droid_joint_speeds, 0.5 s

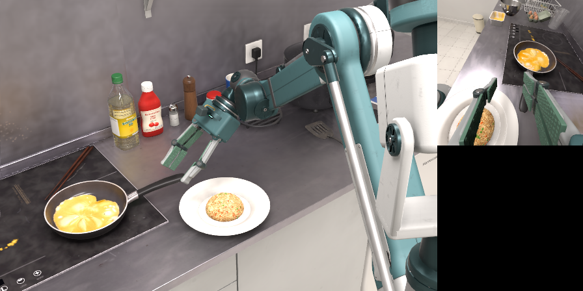R joints 17 41 128 48 100 71, 922 -47 147, 5 75 -66, 99 6 13, 69. Torso joints 191. Camera -216 584 1081, 69 -47 -55, -58 -81 -4

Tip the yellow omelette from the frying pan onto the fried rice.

[-0.10, 0.15, 0.08, 0.26, -0.31, 0.59, 0.64, 0.000]
